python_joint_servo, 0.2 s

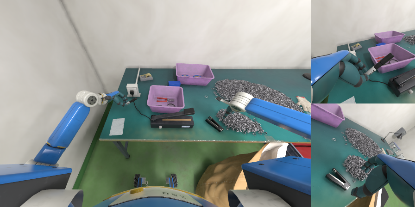R joints 26 80 -44 108 39 -77 98, 517 -463 210, 0 0 -100, 57 -82 0, 65, tips 15 7 125, 22 87 126, 4 87 125. L joints 14 40 -9 108 56 -63 35, 571 194 253, 0 -57 -82, -100 0 0, 6, tips 15 -38 122, 22 -57 124, 4 -60 124. Torso joints 716. Base. Head 0 49. Camera 131 -1 754, 66 0 -75, 0 -100 0
right.servo_j([0.459, 1.401, -0.772, 1.893, 0.677, -1.339, 1.712])
right.gripper.move(0.065)
right.move_thumb(0.015, 0.007, 0.125)
right.move_index(0.022, 0.087, 0.126)
right.move_middle(0.004, 0.087, 0.125)
left.servo_j([0.240, 0.693, -0.153, 1.886, 0.977, -1.093, 0.609])
left.gripper.move(0.006)
left.move_thumb(0.015, -0.038, 0.122)
left.move_index(0.022, -0.057, 0.124)
left.move_middle(0.004, -0.060, 0.124)
torso.move(0.716)
base.move(0.000, 0.000, 0.000)
head.move(0.001, 0.850)

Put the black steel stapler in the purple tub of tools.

right.servo_j([0.444, 1.301, -0.806, 1.751, 0.604, -1.293, 1.727])
left.servo_j([0.240, 0.694, -0.153, 1.885, 0.978, -1.093, 0.609])
left.gripper.move(0.000)
left.move_thumb(0.022, -0.070, 0.105)
left.move_index(0.020, -0.034, 0.111)
left.move_middle(0.005, -0.050, 0.119)
